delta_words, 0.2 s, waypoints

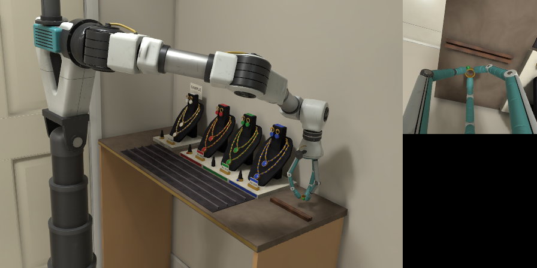R 374 677 1401, 0 100 0, -36 0 93, 17, tips 0 -15 199, 14 8 199, -12 8 199. Base. Camera 722, 1 32 95, 100 -4 0

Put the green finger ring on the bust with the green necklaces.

R left 44 up 18 away 37 cw 5 close 15t500506498i493496498m508495497
